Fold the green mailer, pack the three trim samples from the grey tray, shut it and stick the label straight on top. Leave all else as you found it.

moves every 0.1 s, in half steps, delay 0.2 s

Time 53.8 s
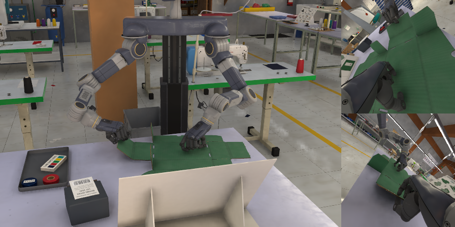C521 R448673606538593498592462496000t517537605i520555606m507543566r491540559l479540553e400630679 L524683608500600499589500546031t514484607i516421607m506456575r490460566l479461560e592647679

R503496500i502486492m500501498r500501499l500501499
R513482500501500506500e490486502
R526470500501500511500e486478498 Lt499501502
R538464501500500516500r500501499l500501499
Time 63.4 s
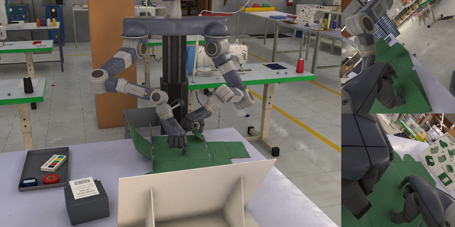C521 R507680606500600499560499420042t513509619i515588621m507543574r490540566l479539560e418618654 L522675632485599497597516521014t516474605i517433607m506457573r490460565l479461559e592656698

L493520499r500500502
L496516499t500503501i499497501
L497508500t500503501r500500501l500501501
L503496500
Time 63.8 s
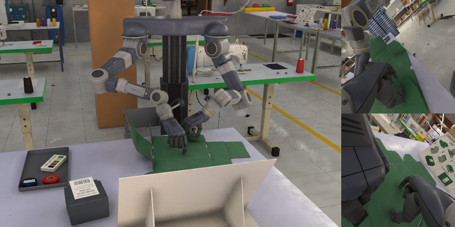C521 R507680606500600499560499420041t513509619i515588621m507543574r490540566l479539560e418618654 L520680632484599497596516521014t518474606i518432607m506457574r490460565l478460559e591657699

Ri501495501 L514472499
Rt501500500 L528452500t499501501
Rt500499500 L541448500
L548454501t500499500
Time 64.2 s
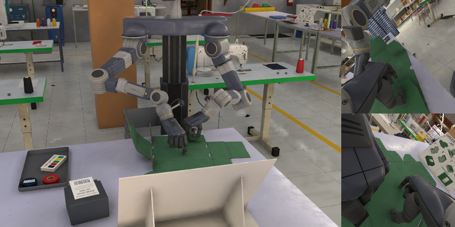C521 R507680606500600499560499420041t512509619i515587621m507543574r490540566l479539560e418618654 L523675633485599497596516521017t517476607i517432607m506457574r490460566l478461560e592656698

Rt501500500 L554466501
L551478501e525488508
L531490500
L510498500
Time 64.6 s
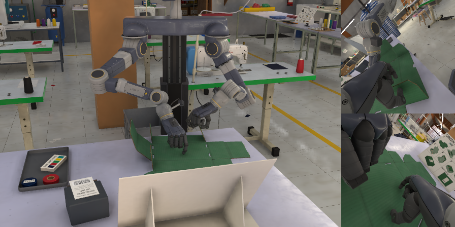C521 R508680606501600498560498420042t512508619i515587621m507543574r490540566l479539560e418618654 L534667633484599496596516521016t517475607i517432607m506457574r490460566l478461560e597653699

Rt502501500i502497500
hold
hold
Rt502501501 L502502501498502499500t500499499i500501500
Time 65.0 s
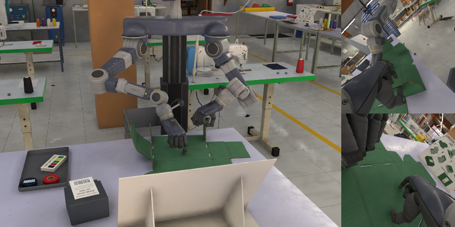C521 R507680606501600499560499420042t512509619i515587621m507543574r490540566l479539560e418618654 L535666633484599497596516521016t517475607i517432607m506457574r490460566l478461560e598653699

L504504508491504495500t500498499
Rt503502501i501496501 L506504515483508489500t500495498i500504498m500500498r500500498l501499498
L507506519479510488500t500497500i500501500m500500501r499500500l501500500
Rt502501500 L509508520477510486500t501495499i501505499m500500499r500500498l500500499
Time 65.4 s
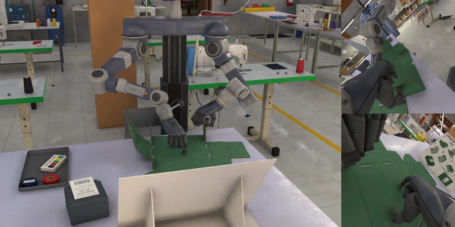C521 R507680606500600499560499420041t513509619i515588621m507543574r490540566l479539560e418618654 L536667635488599491598513517013t517473606i517433607m506457573r490460566l479461559e598653702

L509508520477508486500t500500501i500502501m500500501r500500501l500500501
L510508519479508488500t500498501i500504501
L510508519480510486500t500498501i500504501
Ri501495501 L509506518482510487500t500497500
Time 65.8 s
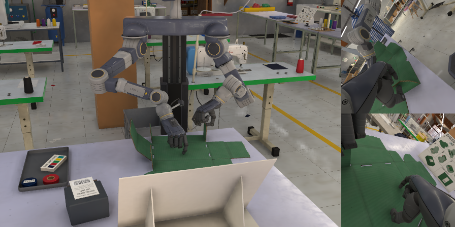C521 R507680606500600499560499420041t513509619i515588621m507543574r490540566l479539560e418618654 L538668638496597476599507510008t517470606i518436607m506457573r490460565l479461559e595657710

L504504511488506493500t500497500
Lt500499499i500503499r500500499
Lt501496497i501506497m500500497r500500497l500500498
Rt503500501 Lt500497500i500502500m500500501r500500501l501500500
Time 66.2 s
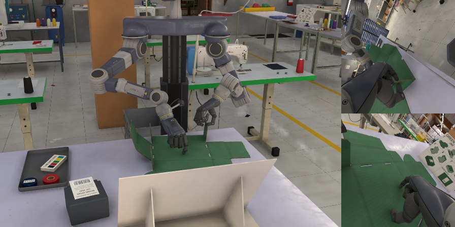C521 R507680606500600499560499420041t513509619i515588621m507543574r490540566l479539560e418618654 L540669641501594465600500504003t517467606i518441608m506457574r490460566l479461560e593658715

Lt500501501m500500501r500500501
Lt500499500i500502500m500500501r500500501l501500500
Rt502500501 Lt500495497i501506497m500500497r500500497l500500497
Lt501492496i502508496
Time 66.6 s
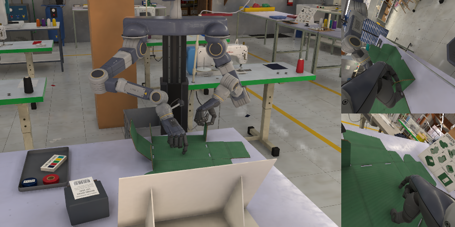C521 R507680606500600499560499420041t513509619i515587621m507543574r490540566l479539560e418618654 L540669641501594465600500504000t518465606i518443608m507457574r490460566l479461559e593658715

Rt501500500 Lt501494498i501505498m500500497r500500497
Lt500500501i500499501m500500503r500500502l500500502
Lt500494498i500505498m500500501r500500501l500500501
Lt501488493i502511494m500499498r500499498l500499498
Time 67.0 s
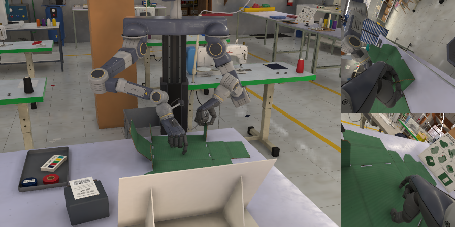C521 R507680606500600499560499420041t513509619i515587621m507543574r490540566l479539560e418618654 L540669641501594466600500504000t518462605i520447606m507457570r490460563l479461557e593658715

Lt502486492i503513492m500500497r500500497
Lt502485491i503514491m500500497r500500497
Rt501500501 Lm500500497r500500497l501499498
Lm500500497l500499498
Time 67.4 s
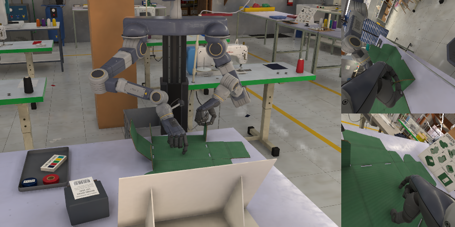C521 R507680606500600499560499420041t512509619i515587621m507543574r490540566l479539560e418618654 L540669641501594466600500504000t518462605i519447607m507457569r490460562l479460555e593658715

L501498493503500500500i503514491m500500497r500499497l500499498
L502494486
Rt500499500i502495500 L502490478506500499500m500499497r499499498l500499498
L503488471508500499500
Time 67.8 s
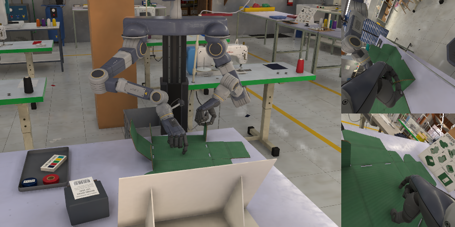C521 R507680606500600499560499420041t512509619i515588621m507543574r490540566l479539560e418618654 L540668640501594467600500503000t518462605i519447607m507456565r490459558l478459553e594657712

L504486461508500499500
Rt501499501 L503486453510498500500m500499499r500499499
L502492444512498502500
L503498440512500502500
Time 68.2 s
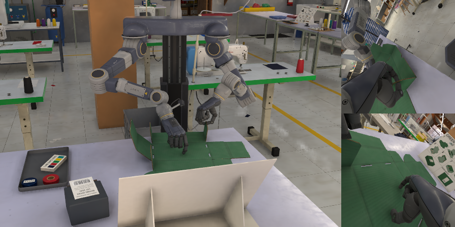C521 R508680606500600499560499420041t512509619i515587621m507543574r490540566l479539560e418618654 L540665635501596473600500503000t518462605i519447607m507455563r490458557l478458551e600652701

Rt501498501 L504506439511500499500
Rt502498501 L503512440513498500500
Rt502498500 L502520447513498500500
L503524453510500500500
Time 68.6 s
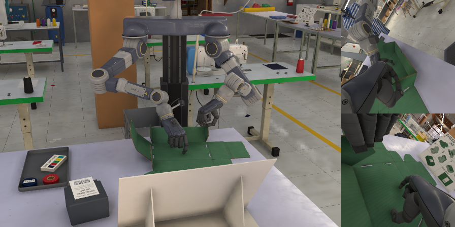C521 R508680606500600499560499420041t512509619i515587621m507543574r490540566l479539560e418618654 L540665623501598482600500503000t519462605i519447607m507455563r490458556l478458551e601645687

L502526460508500499500
Ri501497501 L501526467508500499500e496484473
Rt502499501 L502524473507500501500
Ri501498501 L501520480t500488493i502511493
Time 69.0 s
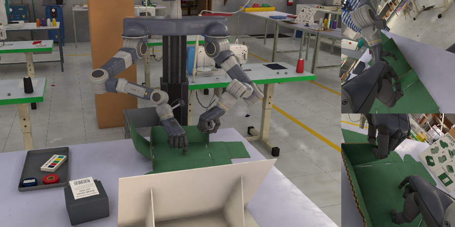C521 R508680606500600499560499420042t512508619i516586621m507543574r490540566l479539560e418618654 L541669615500600490600500503000t519462605i519447607m507455563r490458556l478458551e600641680

Rt502500501 L500512487t500496498i501504498
Lt500501500i500499500
Lt500502500i500498500
Ri501498501 Lt500501500i500499500
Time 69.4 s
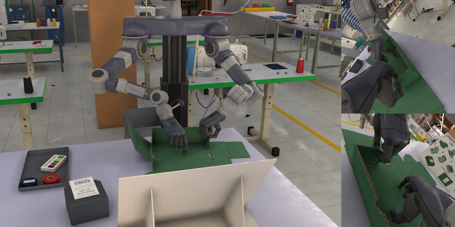C521 R508680606500600499560499420041t512509619i515587621m507543574r490540566l479539560e418618654 L541672612500600493600500503000t519462605i520447607m507455563r490458556l478458551e599641678

Ri500498501 Lt500502500i500498500
Li499495500m500501504r500502502l500501501
Ri500499501 Lt499502501i499495501m500501506r500502506l501503503
Rt501500501 Lt499503501i499494501m500500506l500501503
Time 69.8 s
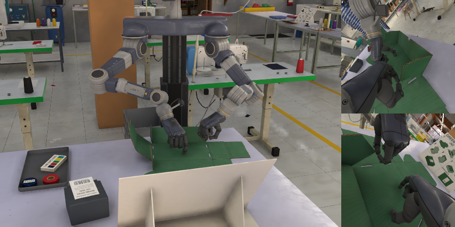C521 R508680606500600499560499420041t512509619i515586621m507543574r490540566l479539560e418618654 L541673611500600492600500503000t519464605i519444607m507455564r490458557l478458551e599641678

Lt499503501i499496501m499500506l501501505
Lm499501505r500500502
Ri500499501 Lm500501504r500500502l500501504
L501498493502498501500t499505501i499496500m500500502r500500502l500501502
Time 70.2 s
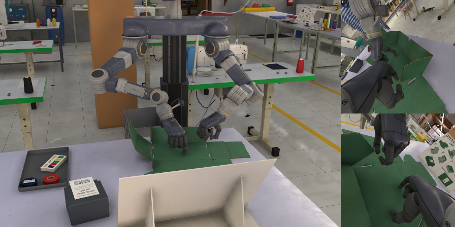C521 R508680606500600499561499420041t512509619i515587621m507543574r490540566l479539560e418618654 L541673611500600492600500503005t518467606i518438608m506456571r490460562l479460556e599641678

Ri501500501 L504488470499492507500t499506500i499495500r500500502
Rt501499500 L508478447497486513500t500504500i500497500m500500501r500500502l501500501
Rt501498500 L515482435498484514500t500506501i500494500
Ri501500500 L526492431500484513500t500504500i500496500
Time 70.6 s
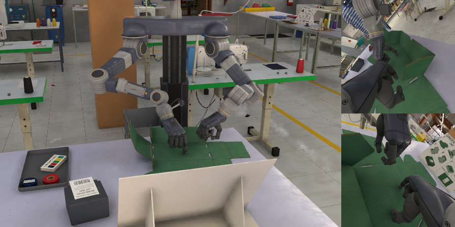C521 R508680606500600499561499420041t511509620i515586621m507543574r490540566l479539560e418618654 L541671607497600492600504508012t517472607i517434608m506456574r490460565l479461559e599639676

Ri501501500 L534502437502486510500t499506500i499494500
L538512445502488507500t499503499i499497500
L539516450503488505500t499505500i499495500
Rt501499501 L539518450505488504500t500503500
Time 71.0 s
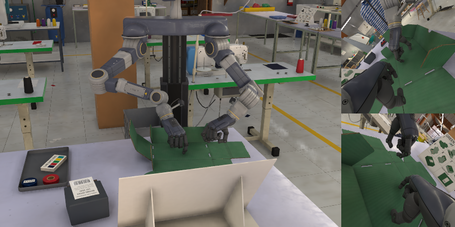C521 R508680606500600499560499420041t511509619i515586621m507543574r490540566l479539560e418618654 L547669593489599492597512519021t517478607i517428608m506457574r490460566l479461560e597635670

Ri501502501 L541518448505490504500t499505500i499495499
Rt502499501 L537516453505490504500
L523510472t500503500
Rt501499501
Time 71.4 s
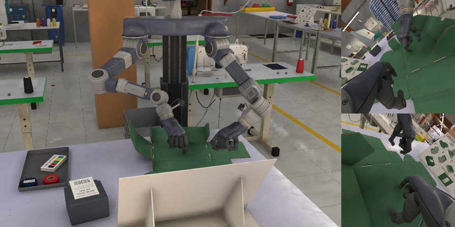C521 R508680606500600499560499420041t511509619i515587621m507543574r490540566l479539560e418618654 L556673582485599495595515527028t516483607i516423608m506457574r490460566l479461560e593629663

Rt501499501i500502501
L500500500
hold
L498506499
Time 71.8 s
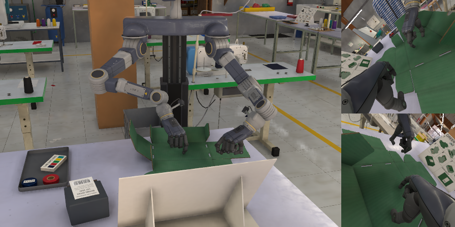C521 R508680606500600499560499420041t511509619i515587621m507543574r490540566l479539560e418618654 L558674580485599495595515529030t516485607i516421607m506457574r490460566l479461560e593629662

L496530502502506501500
Rt501498501 L492550506502512501500
Ri501502501 L492544506500510500500
L493528502e495498496
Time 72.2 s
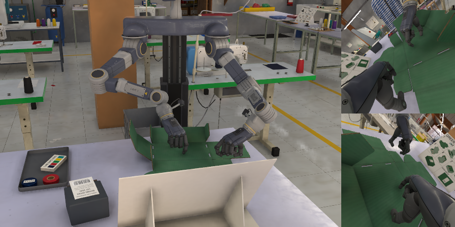C521 R508680606500600499560499420041t511509619i515587621m507543574r490540566l479539560e418618654 L557680580484599496596516525030t516485607i516421607m506457574r490460566l479461560e590629661

Ri501503500 L493514499
L491506498
L487506500
L487506500
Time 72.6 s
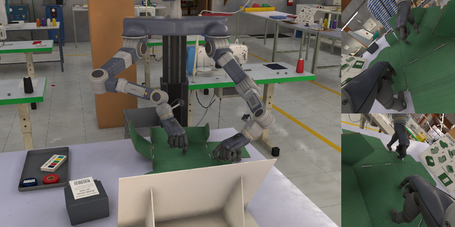C521 R508680606500600499560499420041t511510619i515587621m507543574r490540566l479539560e418618654 L556683581485599496596515523031t516485607i516421607m506457574r490460566l479461560e590628660

Rt500497501 Lt500499500
Ri501503501 L490506500
L490502500
L490498500t500498499
L489492501t500497499
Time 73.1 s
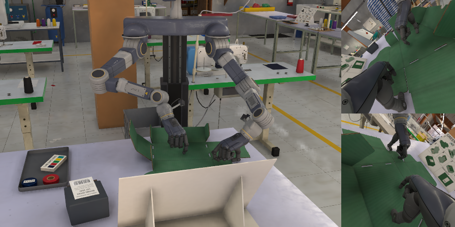C521 R508680606500600499560499420041t511509619i515587621m507543574r490540566l479539560e418618654 L555682581486599496596515523032t516486608i516421607m506457574r490460566l479461560e590628660

L487486500
Ri501504501 L486478498
L483474499t500496498
L480472499t500495498
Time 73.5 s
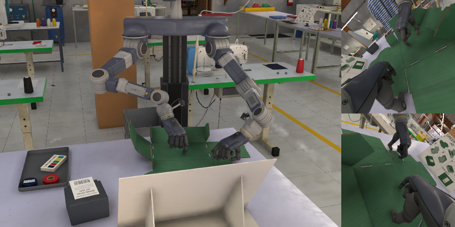C521 R508680606500600499560499420042t511508620i515586621m507543574r490540566l479539560e418618654 L555680581485599496596515523032t516487608i516421607m506457574r490460566l479461560e590628660

L476470498
Ri501505501 L468468497t500495497
L463468498t500495497
L457472498t501495498
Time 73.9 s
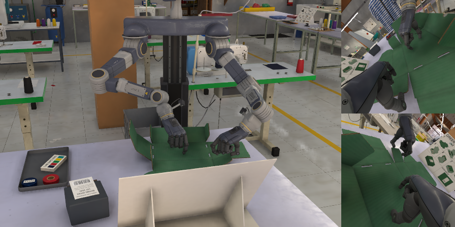C521 R508680606500600499560499420042t510508620i515587621m507543574r490540566l479539560e418618654 L553673580485599496596515523031t515485607i516421607m506457574r490460566l479461560e591627660

Ri502505500 L452478499t501497499i500501500
L450486498t501497500i501503500m500500499r500500499l500500499
L452496499t501499500i500503500m500499500r500500501l499500500
L452506499t501498500m500500499r500499500l500500499
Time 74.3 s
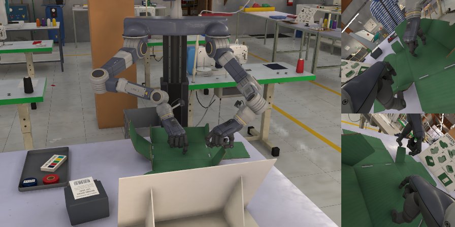C521 R508680606500600499560499420042t510509619i515589621m507543574r490540566l479539560e418618654 L544665580485599496596515523027t516482606i516423607m506456574r490460565l479461559e590626659

Rt501496501 L450512498t501495499i500504499m500500497r500499498l500500498
Rt502496501i501501501 L450522498t501493499i501507498r500500497
L453526497t501494500i501507498m500500497r500500497l501499497e480508496
L460530498t500495500i501508498m500500497r500500497e484506497
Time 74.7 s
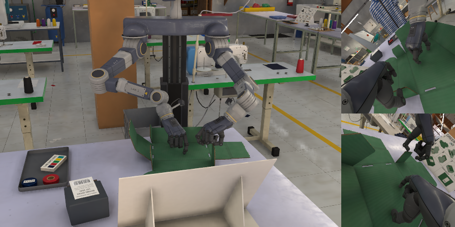C521 R508680606500600499560499420042t511509619i516589621m507543574r490540566l479539560e418618654 L535665580485599496596515523016t517473604i517428606m506456571r490459564l478461558e586626657

Ri500501501 L463524498t500505502i500498502m500500504r500500503l500500503
Ri500501500 L469524500t500505501i500498502m500500504r500500503l500501503
Rt502497501 L473528501t500505502i499498502m500500504r500500503l500501503
Ri499501500 L480530499t500498500i500503500m500500499l501500500
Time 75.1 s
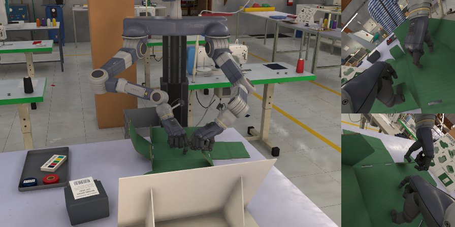C521 R508680606500600499561499420043t511508619i516588621m507543574r490540566l479539560e418618654 L527671579485599497596515523017t517475606i517431607m506456573r490459565l479461559e582628656

L484528500t500496499i500504499m500500497r500500498l500499498
Rt503497501 L487524500i501504499r500500497l500500497
L490522500t501500501i500498501m500500502r500500501l500500501
Ri500500501 L492520501l500500502
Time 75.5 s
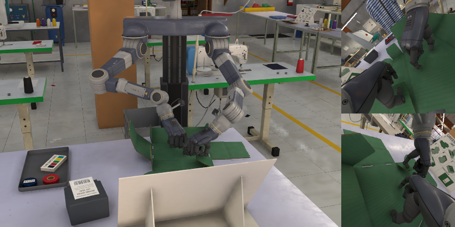C521 R508680606500600499561499421043t510508619i515588621m507543574r490540566l479539560e418618654 L524677579485599497596516523013t517473605i518434606m506456571r490459564l479461557e579630657

L494516501t500502502l500500502
Rt504497501 L497510500t500502501l500500501
L500500500
Ri499499500 L511476499
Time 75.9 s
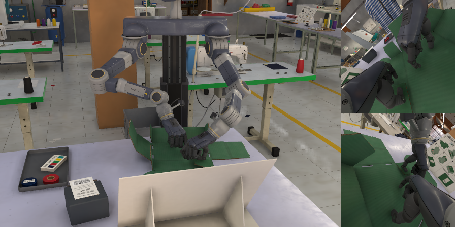C521 R508680606500600499561499421043t511508619i515588621m507543574r490540566l479539560e418618654 L522680579485599496596516523016t517474607i517431608m506456574r490459566l479461559e578631657

L526454500t500501500
Rt505498501 L540448502
L547452503
L553464502
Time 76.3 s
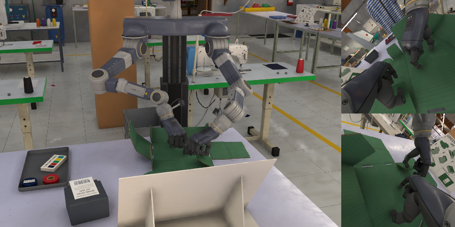C521 R508680606500600499561499421043t510508619i515588621m507543574r490540566l479539560e418618654 L529671580485599496596516523017t517475607i517431608m506456574r490459566l479461559e582629657

L553476502498500499500t500497500i500503500e530488507
Ri500498501 L538492498491504495500t500497499i500503499e525492508
Rt506498501 L519502493482508490500t500497500i500503500
L508506491477510486500t500498499i500503499
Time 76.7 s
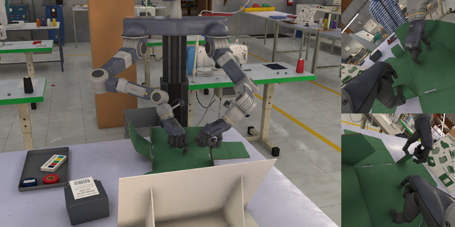C521 R508680606500600499561499421043t510508619i515588621m507543574r490540566l479539560e418618654 L538667580486599493596515522014t517474607i517433608m506456574r490459566l479461559e589627659

L508506491476510485500t500494498i501506498m500500497r500500497l500500498
L508506491476510485500t500497500i500504500m500500501r500501500l501500500
L510506491477508486500t500498501i500504501m500500501
Rt506498501 L510508491477508486500t500498501r500500502l500500501
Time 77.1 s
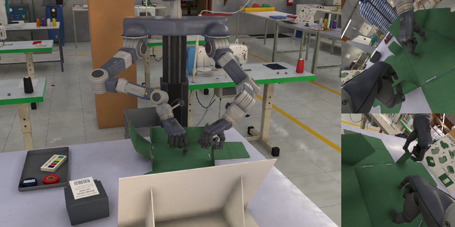C521 R508680606500600499561499421043t511508620i515588621m507543574r490540566l479539560e418618654 L540668577495597476599508512006t517469605i518438606m506457573r490460564l479461558e591629661

Ri499497500 L508508491477508486500
L504504495486506491500
R493528505 Lt501498498i501504498m500500499r500500498l500500499
L498500499t500498500i500501500m499500500r499500500l501500500
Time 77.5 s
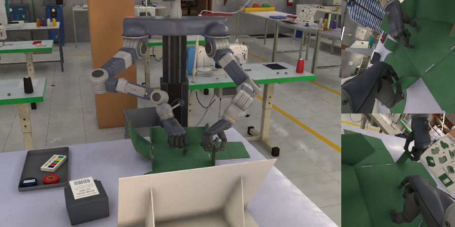C521 R508680606500600499561499421043t511508620i515588621m507543574r490540566l479539560e418618654 L543669575502593463600500506003t517467606i518440608m506457574r490460566l479461559e592631663

Lt500499499i500502499m499500500r500500499
Lt500499501i500501501m500500501r500500501l500500501
Lt500498499i500502499m501500500l499500500
Ri500496501 Lt501494497i501506497m500500497r500500498l500500498
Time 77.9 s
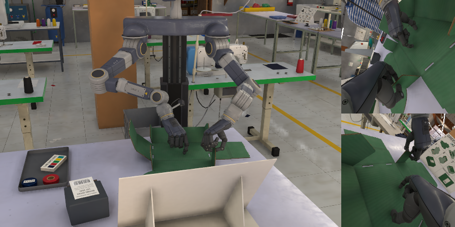C521 R508680606500600499561499421043t511508620i515588621m507543574r490540566l479539560e418618654 L543669575502593463600500506001t518465606i518442607m506457574r490460566l479461559e592631663

Lt500499500i500501500m500499500r499500500l501500500
Lt500497499i500503499m500500499r500500499l501500499
Ri499496500 Lt500496498i501504498m500500497r500500497l501500497
Rt506498501 Lt501490495i502510495l501500497
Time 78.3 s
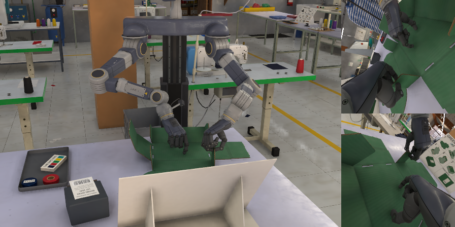C521 R508680606500600499561499421043t511508620i515588621m507543574r490540566l479539560e418618654 L542669575502593463600500506000t518462605i519445606m506456573r490460565l479461559e592631663

Lt502487493i503512493m500500497r500500497
Lm500500497r500500497l500500498
Lt502485492i503513492m500500497l500500498
L501498506497500500500i503514492m500500497r500500497l500499498
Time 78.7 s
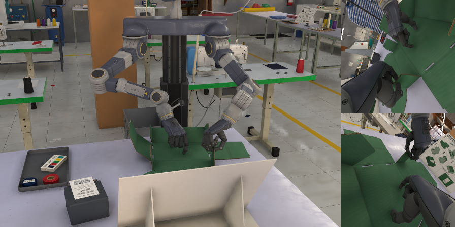C521 R508680606500600499561500421042t511508620i514587621m507543574r490540566l479539560e418618654 L542669575502593463600500506000t518461605i519446606m506457568r490460561l479461555e592631663

L500494513494500501500i503514491m500500497r500499497l500499498
L499492520493500499500l500499498
Ri500498501 L498490527493500499500
Rt505498501 L498490537490500500500t502485490m500499498r500499499l500499499
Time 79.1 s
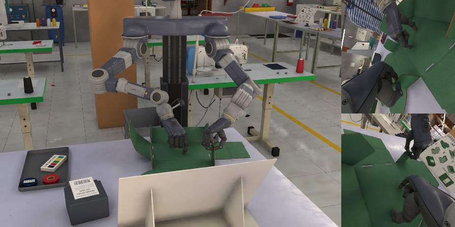C521 R508680606500600499561500421042t512508620i515586621m507543574r490540566l479539560e418618654 L542667577502591458600500506000t518460606i519446607m506457564r490459558l479460552e594633666

L497492544486500498500t502484490i503515490l500499499e524528543
Ri500499500 L496496551486500498500
Rt504498500 L495502556486500498500t503484490i503516489m500499500r499499499l500499499
L494510557486500498500
